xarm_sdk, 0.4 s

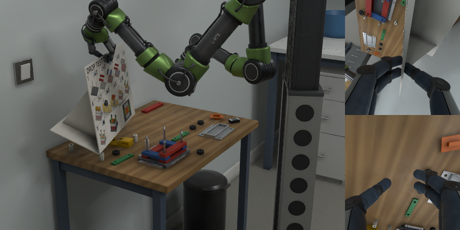R 347 -406 137, 0 0 -100, -100 6 0, 38, tips 0 -28 145, 12 27 146, -12 27 146. L 586 57 399, -18 -50 -84, 98 -14 -13, 0, tips 0 7 144, 12 -7 146, -12 -6 146. Base. Camera 144 1892 848, 10 -94 -34, -99 -11 0
right.set_servo_cartesian([346.8, -405.5, 136.9, 180.0, 0.2, -93.6])
right.set_gripper_position(254)
right.move_thumb(0.0, -28.0, 145.2)
right.move_index(11.5, 26.7, 146.5)
right.move_middle(-11.5, 26.8, 146.5)
left.set_servo_cartesian([586.0, 56.6, 398.6, -171.1, 31.4, 86.7])
left.set_gripper_position(0)
left.move_thumb(0.0, 7.1, 144.3)
left.move_index(11.5, -6.7, 145.8)
left.move_middle(-11.5, -6.3, 145.9)
base.move(0.0, 0.0, 0.0)

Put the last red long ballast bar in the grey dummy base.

right.set_servo_cartesian([347.3, -405.4, 136.8, 180.0, 0.2, -93.6])
right.set_gripper_position(251)
right.move_thumb(0.0, -27.3, 145.5)
right.move_index(11.5, 26.4, 146.4)
right.move_middle(-11.5, 26.5, 146.4)
left.set_servo_cartesian([587.9, 33.4, 399.7, -171.5, 31.3, 84.3])
left.move_thumb(0.0, -18.1, 129.9)
left.move_index(11.5, 15.7, 133.4)
left.move_middle(-11.5, 16.5, 132.9)
base.move(0.0, -0.3, 1.8)
